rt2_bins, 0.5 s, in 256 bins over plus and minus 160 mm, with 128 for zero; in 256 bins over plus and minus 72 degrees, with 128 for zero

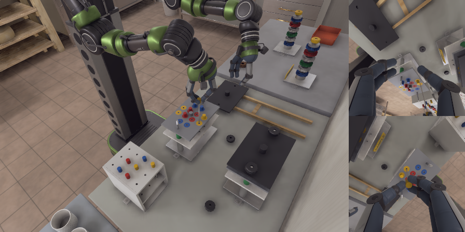R 632 -124 289, -3 -3 -100, -72 -70 4, 2, tips 0 -10 145, 12 10 146, -12 9 146. L 667 85 254, -9 -20 -98, 81 -58 4, 43, tips 0 31 145, 12 -29 147, -12 -29 146. Base. Camera 952 -577 800, -49 48 -73, 77 64 -9

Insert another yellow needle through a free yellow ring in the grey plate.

0 128 128 123 128 128 128 255 128 128 128 128 128 128 128 128 128 128 128 128 128 128 128 167 128 128 128 128 128 128 128 128 128 128 128 128
